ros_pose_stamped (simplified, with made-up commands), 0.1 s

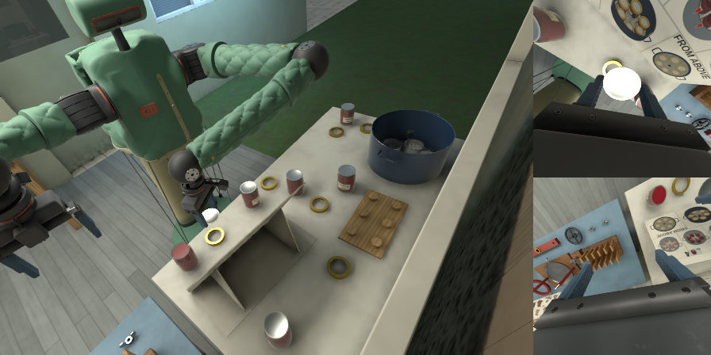R 665 -423 1203, 0 0 -100, 0 100 0, 110. L 599 -121 964, 0 1 -100, 53 -85 -1, 63. Base. Camera 1180 -262 1621, -60 40 -70, 66 74 -14
right_pose: {position: {x: 0.6650, y: -0.4226, z: 1.2033}, orientation: {x: 0.000, y: -1.000, z: -0.001, w: 0.002}}
right_gripper: {position: 0.1100}
left_pose: {position: {x: 0.5989, y: -0.1205, z: 0.9641}, orientation: {x: -0.962, y: -0.273, z: 0.001, w: 0.003}}
left_gripper: {position: 0.0626}
base: {forward: 0.0000, left: 0.0000, turn_left: 0.000}

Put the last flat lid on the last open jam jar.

right_pose: {position: {x: 0.6650, y: -0.4222, z: 1.2037}, orientation: {x: 0.000, y: -1.000, z: 0.000, w: 0.001}}
left_pose: {position: {x: 0.5905, y: -0.1823, z: 0.9522}, orientation: {x: -0.962, y: -0.273, z: 0.001, w: 0.000}}
left_gripper: {position: 0.0587}
base: {forward: -0.0001, left: 0.0000, turn_left: 0.000}
